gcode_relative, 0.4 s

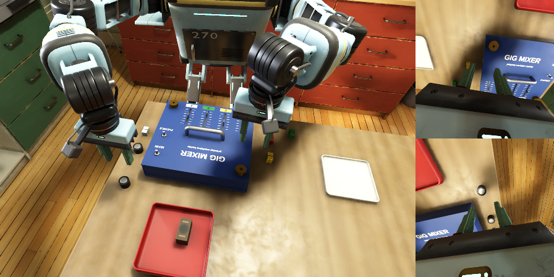R 659 -227 920, -3 1 -100, -14 -99 0, 42. L 625 93 975, -2 0 -100, -24 -97 0, 42. Base. Camera 1014 -5 1420, -65 -2 -76, -5 100 2

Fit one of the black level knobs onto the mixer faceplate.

T1 G91 G1 X16.0 Y-7.7 Z-41.3
